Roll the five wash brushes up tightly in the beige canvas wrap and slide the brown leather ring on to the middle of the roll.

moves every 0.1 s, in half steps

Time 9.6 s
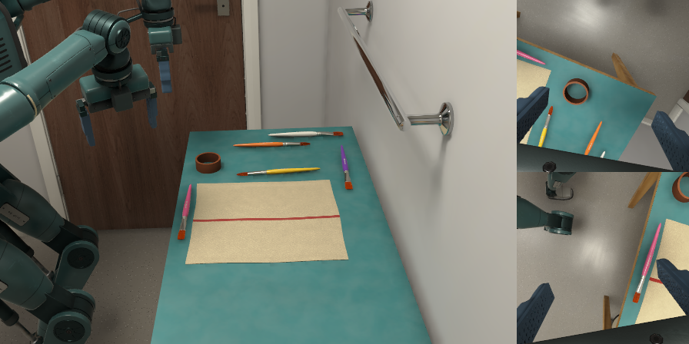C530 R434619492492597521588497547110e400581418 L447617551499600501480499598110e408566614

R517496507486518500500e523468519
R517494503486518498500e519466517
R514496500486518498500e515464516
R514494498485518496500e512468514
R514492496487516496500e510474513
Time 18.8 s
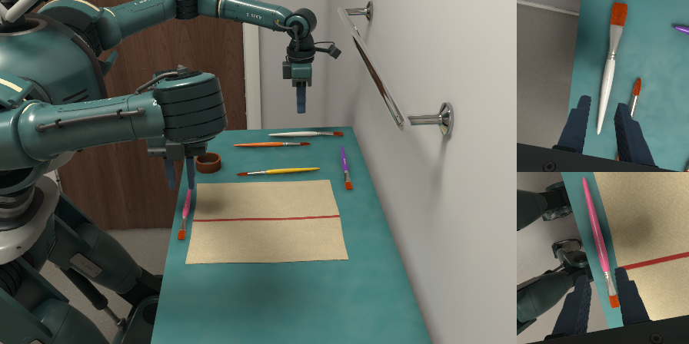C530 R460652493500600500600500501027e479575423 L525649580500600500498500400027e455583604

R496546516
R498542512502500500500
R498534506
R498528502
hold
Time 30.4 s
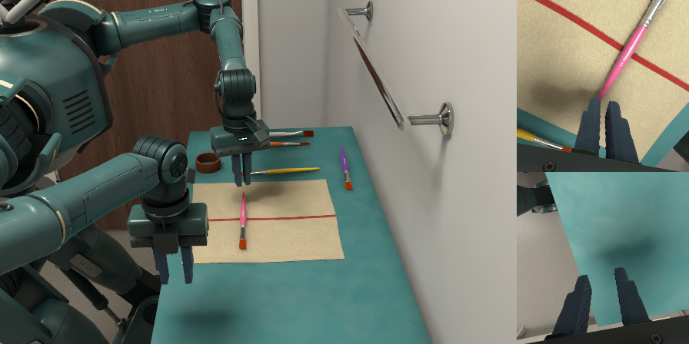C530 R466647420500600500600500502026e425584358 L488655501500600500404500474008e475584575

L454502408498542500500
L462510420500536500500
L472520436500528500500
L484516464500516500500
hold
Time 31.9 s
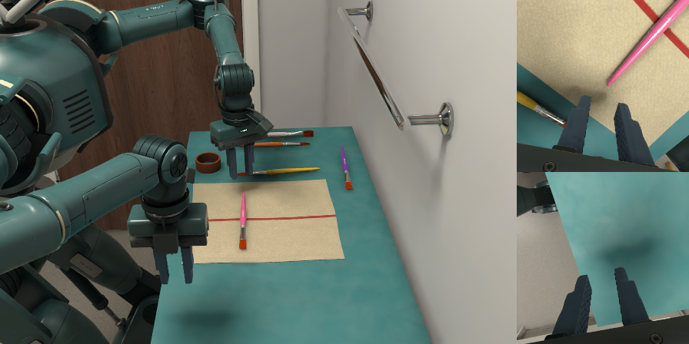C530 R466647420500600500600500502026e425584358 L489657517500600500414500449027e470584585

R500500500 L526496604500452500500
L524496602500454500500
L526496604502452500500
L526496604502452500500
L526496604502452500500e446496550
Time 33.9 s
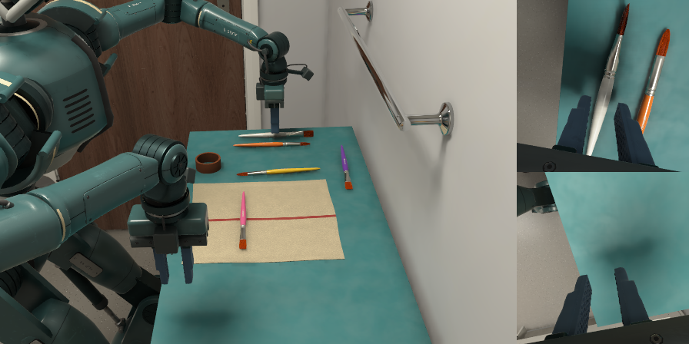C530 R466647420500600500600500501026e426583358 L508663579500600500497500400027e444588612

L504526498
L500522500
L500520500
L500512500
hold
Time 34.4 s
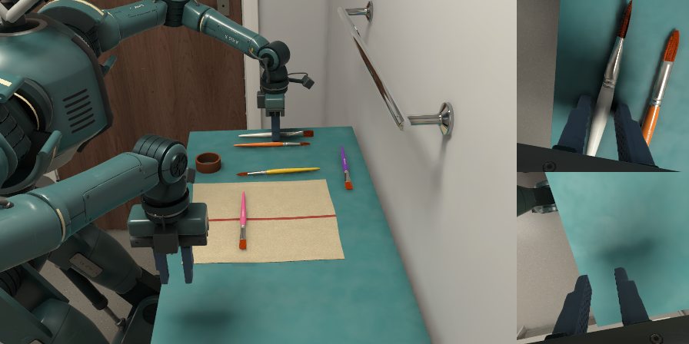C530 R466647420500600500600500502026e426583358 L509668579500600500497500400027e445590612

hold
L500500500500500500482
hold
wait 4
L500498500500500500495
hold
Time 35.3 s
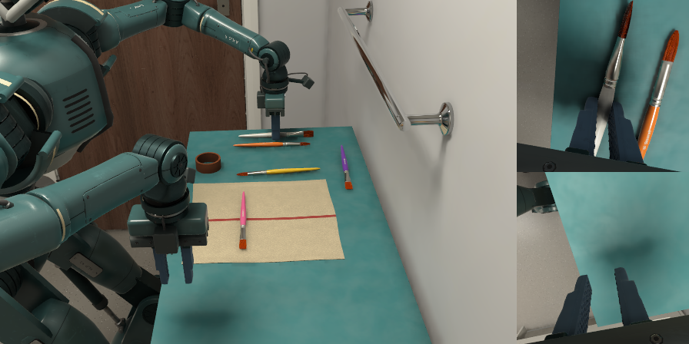C530 R466647420500600500600500502026e426583358 L509668579500600500497500400013e445590612

L500492500
L498462498500510500500
L496434488500524500500
L488440458502536500500
L478464426502544500500
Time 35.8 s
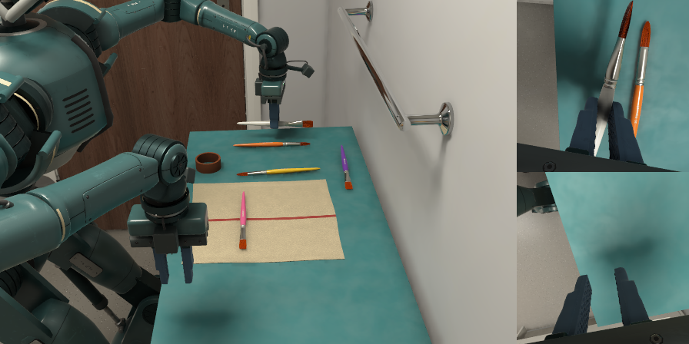C530 R466647420500600500600500502026e426583358 L507658575500600500483500402013e444587612

L472484404500548500500e528486480
L468494398500546502500
L468500396500544502500
L468502398500544500500
L468502398498544500500
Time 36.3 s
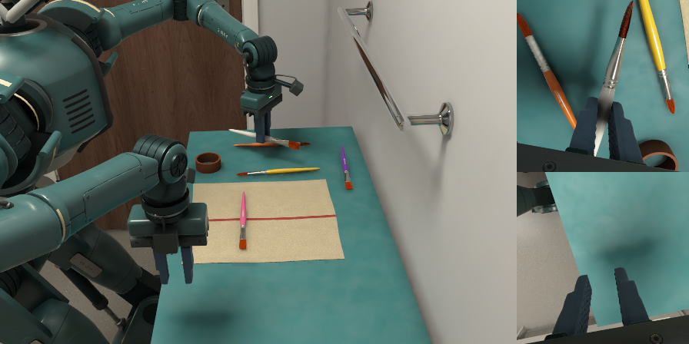C530 R466647420500600500600500502026e426583358 L499656549500600501444501417013e453585606

L468500398498544500500
L470500398500544500500e550490448
L470500398500546500500
L468500398500546500500
L466500396500544500500
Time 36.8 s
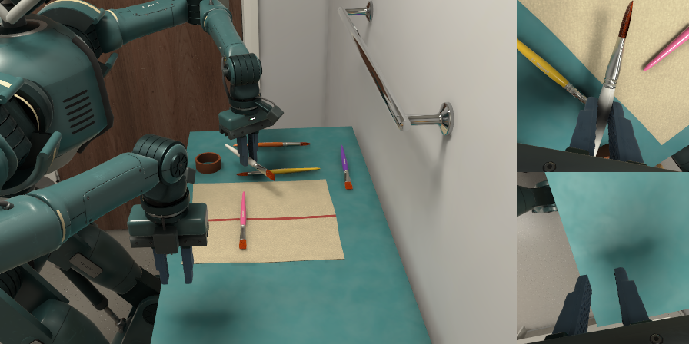C530 R466647420500600500600500502026e426583358 L491656523500600501416501446013e466583591

L468500396500544500500
L468500398498544500500
L468500398498544502500
L468502400500544500500
L474510412500538500500
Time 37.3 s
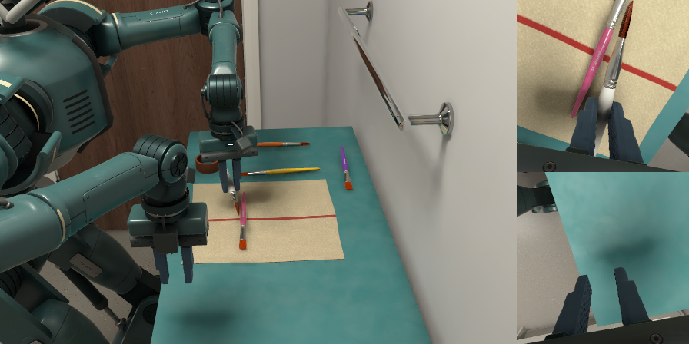C530 R466647420500600500600500502026e426583358 L483656496500600501401500484013e477585569

L482520432500530500500
L492516462498516500500
L496508486498506500500
L500500500e500496496
Le500494496
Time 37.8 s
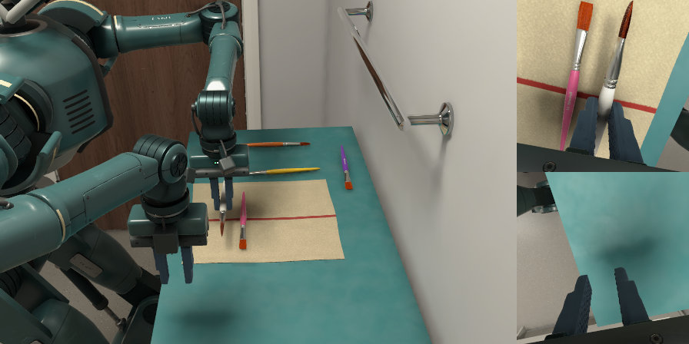C530 R466647420500600500600500502026e426583358 L480659487500600500400500498013e479587560

hold
L500504500
L504518500
L508536502
L508536502
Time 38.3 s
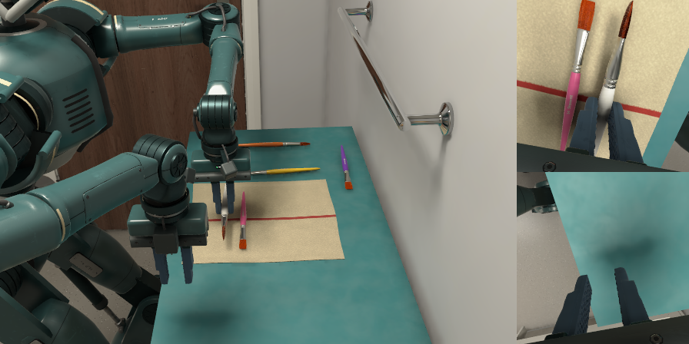C530 R466647420500600500600500501026e426583358 L481662487500600500400500498013e479588560

L504524502
L502516500
L504514498
L504508500
hold
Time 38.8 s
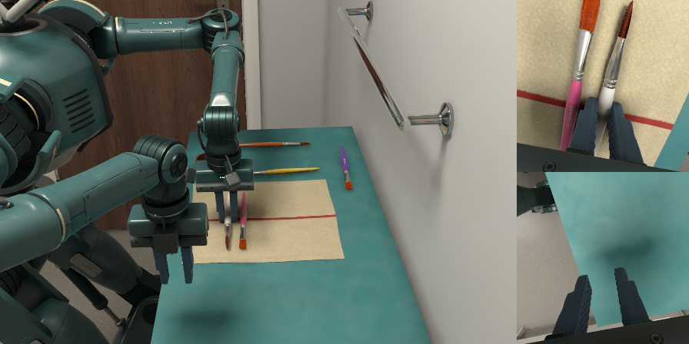C530 R466647420500600500600500502026e426583358 L482667487500600500400500498013e480591559

L500500500
hold
L500500500500500500514
hold
hold
hold
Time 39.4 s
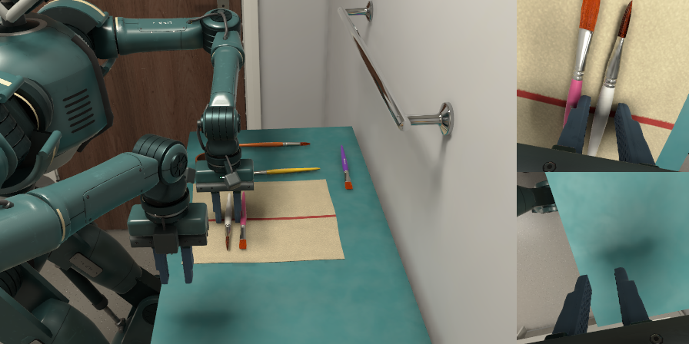C530 R466647420500600500600500502026e426583358 L482667487500600500400500498027e480591559

hold
hold
L500494502
L508460506
L520428516500502498500
L548438538500502492500
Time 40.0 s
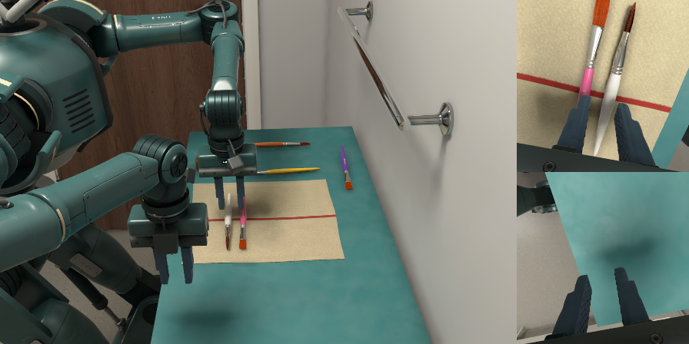C530 R466647420500600500600500502026e426583358 L485658489501600500400501499027e479587562

L572470560502502490500
L586492570502502488500
L588496572500502488500
L588496572500502488500
L588496572502502488500
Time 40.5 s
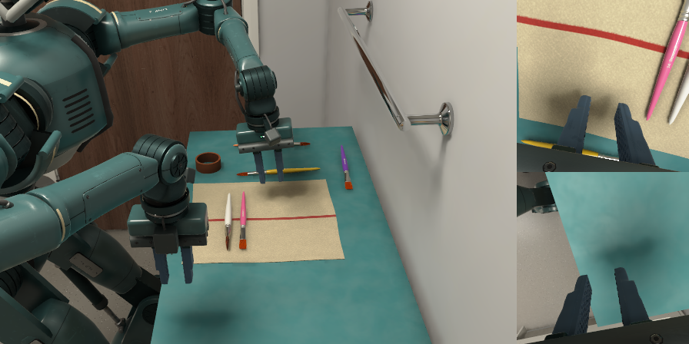C530 R466647420500600500600500502026e426583358 L507655507511599500401511501027e475584575

L588496570502504488500
L586496570502504488500e486496530
L586496570500502488500e488496524
L588494572500502488500
L586494572502502488500
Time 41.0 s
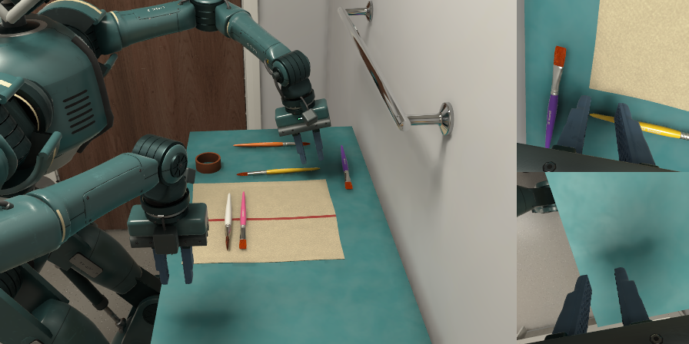C530 R466647420500600500600500502026e425583358 L530654526522598500402522503027e472584582

L586496572502502488500
L586496570500502488500
L580496564500502488500
L550496542
L518500516502500496500
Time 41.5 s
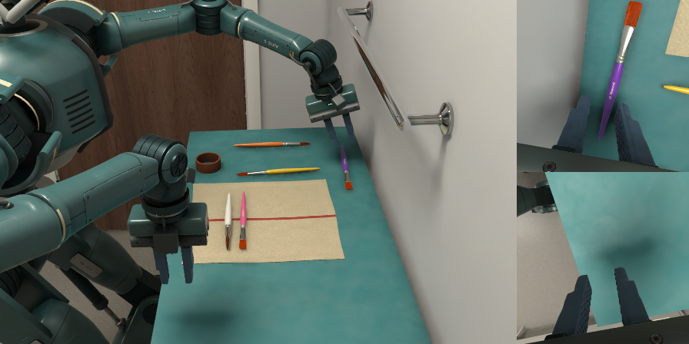C530 R466647420500600500600500502026e425583358 L548653541530596500405529505027e471587583

hold
L500500498500500498500
hold
L500504498500500502500
L500528490500498512500
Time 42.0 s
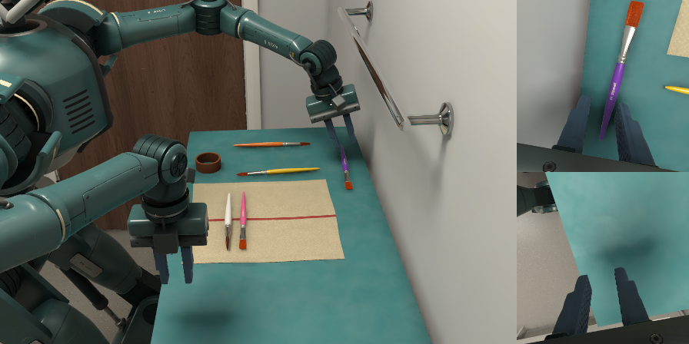C530 R466647420500600500600500501026e425583358 L548654540529596501404529505027e471587583

L500552482498498522500
L500556484498498520500
L500542490498498512500
L498532496500500508500
L494526500500500508500
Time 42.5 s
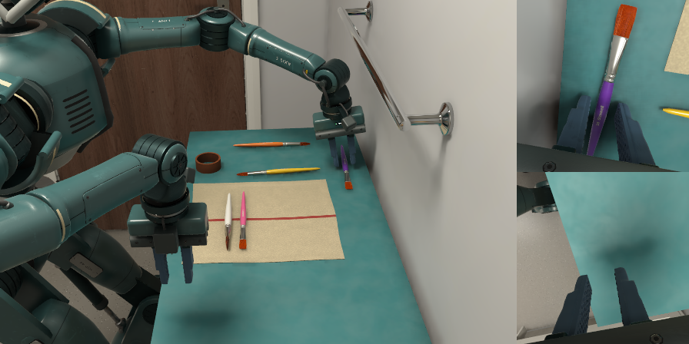C530 R466647420500600500600500502026e425583358 L548665537516599500401516504027e475594574

L486520502500500516500
L478510500500500524500
L482504498500500518500
L492500500500500508500
L500500502
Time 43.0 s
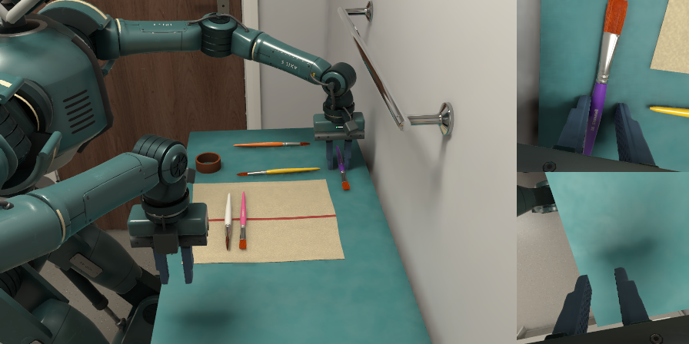C530 R466647420500600500600500502026e425583358 L545667538503600500400503503027e477596570

hold
hold
L500500500500500500481
hold
hold
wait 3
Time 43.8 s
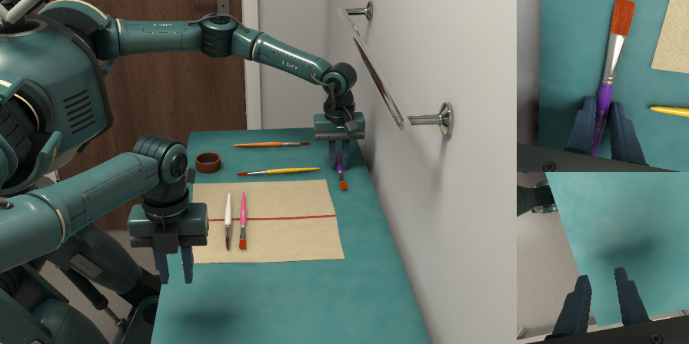C530 R466647420500600500600500502026e425583358 L545667538503600500400503503013e477596569

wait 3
L500498500
hold
hold
L496494500
L472474500
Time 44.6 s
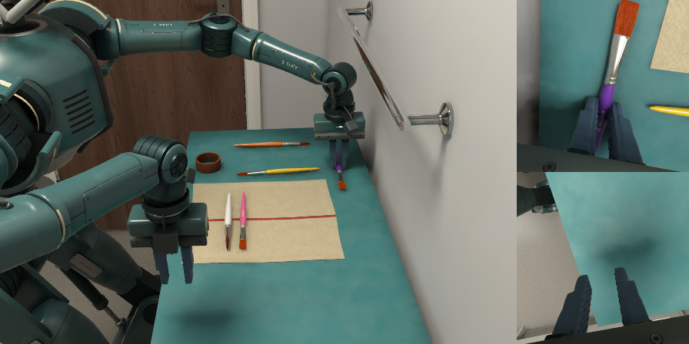C530 R466647420500600500600500502026e425583358 L544667538503600500400503503012e477596570

L444452498
L424444490
L418452476
L414472454500498504500e482470532
L412488436e492478512
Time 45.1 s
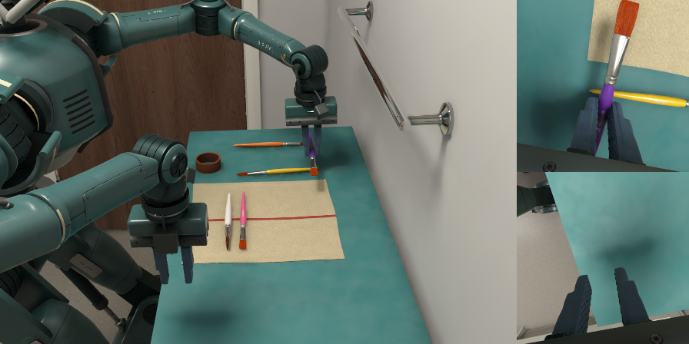C530 R466647420500600500600500502026e425583358 L526656533503600500400503503012e471587584

L412498426500498504500e500486498
L412500424
L412500424500498504500
L414502424
L412500422500498504500
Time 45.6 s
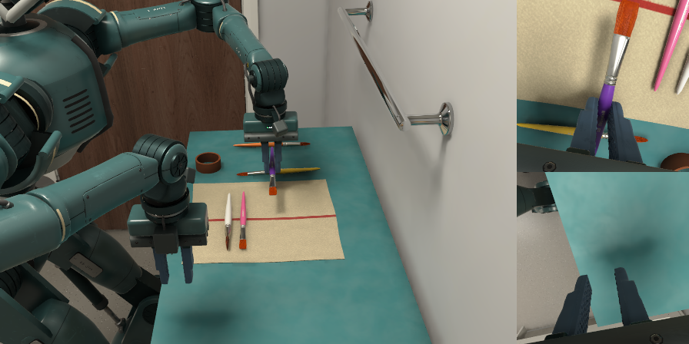C530 R466647420500600500600500501026e426583358 L503655514501600501400501501012e473584580

L412500422
L414500424498498502500
L412502424498498504500
L412504424e520500436
L420510428500498504500e518500430
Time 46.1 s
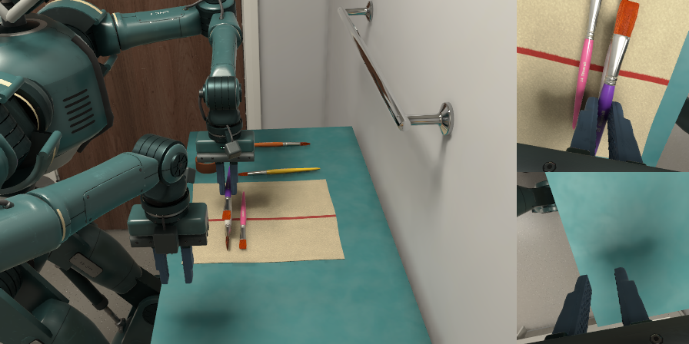C530 R466647420500600500600500502026e426583358 L480656494499600500400499500012e478585567

L454532452
L488552478
L508550494
L512538500
L518520500
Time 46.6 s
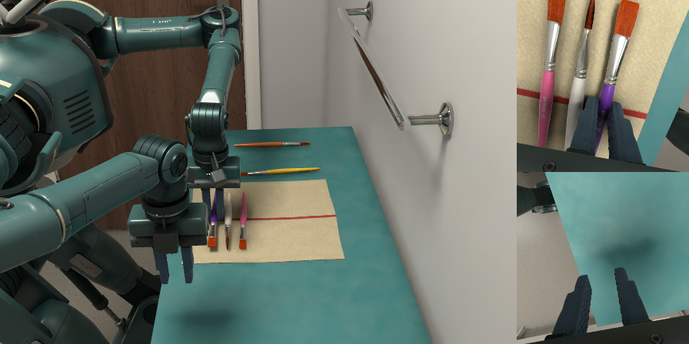C530 R466647420500600500600500502026e425583358 L475666487497600500400497499012e480590559

L522510502
L516504502
hold
hold
L500500500500500500515
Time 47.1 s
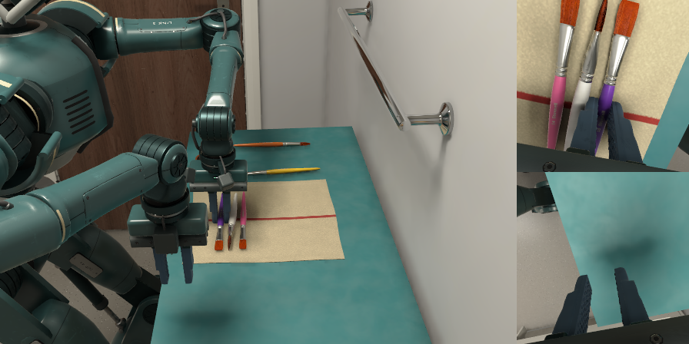C530 R466647420500600500600500502026e425583358 L478667487498600500400498499012e480591559

hold
hold
hold
hold
hold
L502494500500498500500
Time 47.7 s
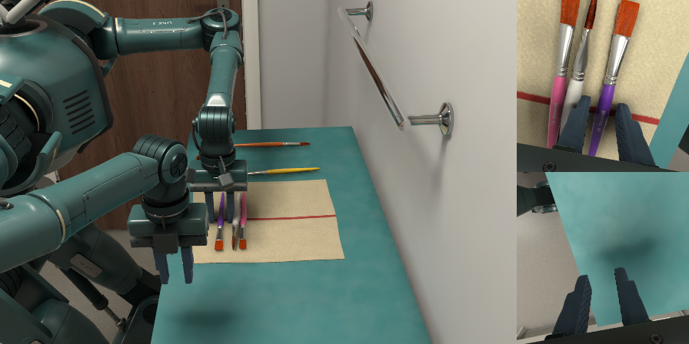C530 R466647420500600500600500501026e425583358 L478667487497600500400497499027e480591559

L504460506500496500500
L510430516500488500500
L520438538500464498500
L530468558500440500500
L538490570500428500500
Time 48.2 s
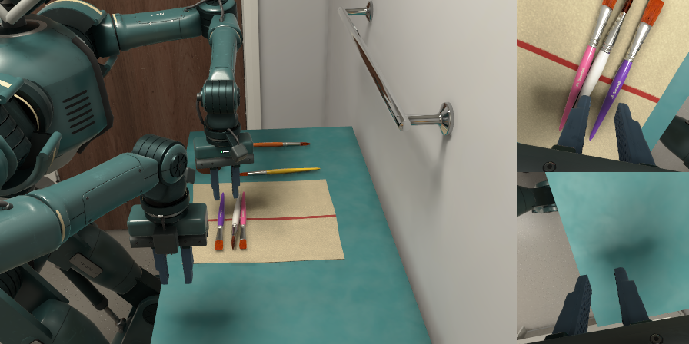C530 R466647420500600500600500502026e425583358 L482656494498600500403498475027e477585568

L542496572500428500500
L542496574502428498500e476490560
L542496574502428498500e474486556
L542496574500426500500
L542498576500426500500
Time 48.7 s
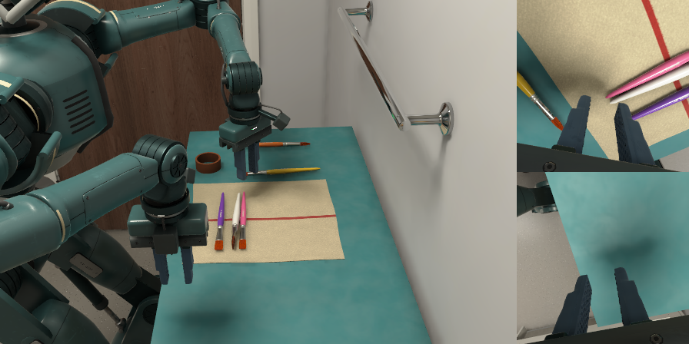C530 R466647420500600500600500501026e425583358 L493655513499600499439499421027e471583583

L542496576500426500500
L540496574502428498500
L540496574502426498500
L538496570500432500500
L524498546500458500500
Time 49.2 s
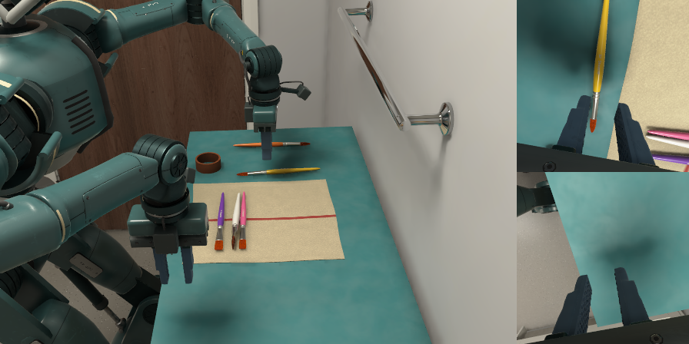C530 R466647420500600500600500502026e425583358 L503654533500600499501499400027e464583595

L508500518500484500500
L500500500
hold
hold
hold
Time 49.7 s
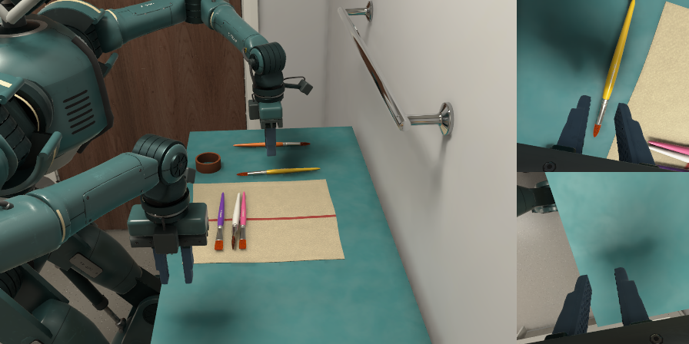C530 R466647420500600500600500501026e425583358 L505654535500600500508499400027e463583595

L510520496502502500500
L520538492e518508478
L522546492e518512478
L518540494e514516482
L510534498
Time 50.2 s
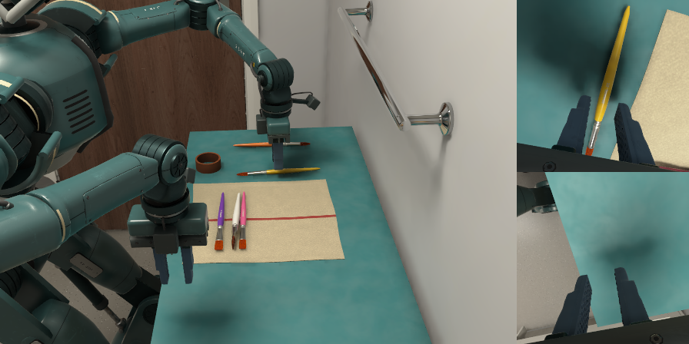C530 R466647420500600500600500502026e426583358 L509663533500600500507500400027e466586591

L504526500
L502520500
L500520500
L500514500500502500500
hold
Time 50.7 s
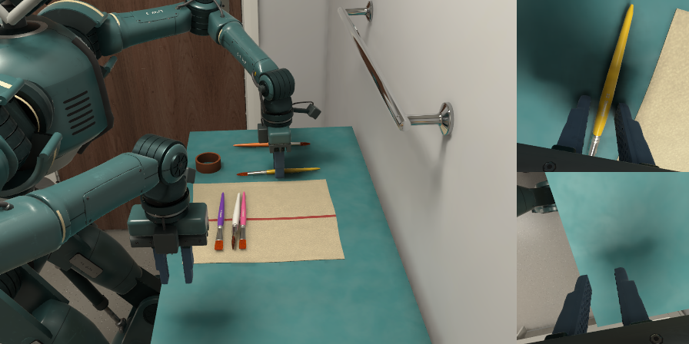C530 R466647420500600500600500502026e425584358 L509668533500600500506500400027e467589591

hold
hold
L500500500500500500481
hold
hold
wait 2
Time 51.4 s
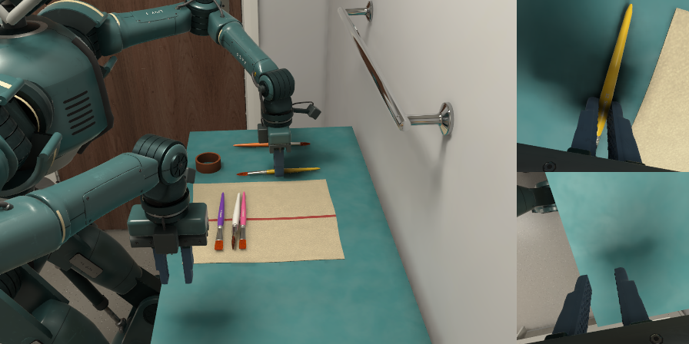C530 R466647420500600500600500501026e425584358 L509668533500600500506500400011e467589591

hold
L500498500
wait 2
L500498500
L498480498500506500500
L498448498500516500500
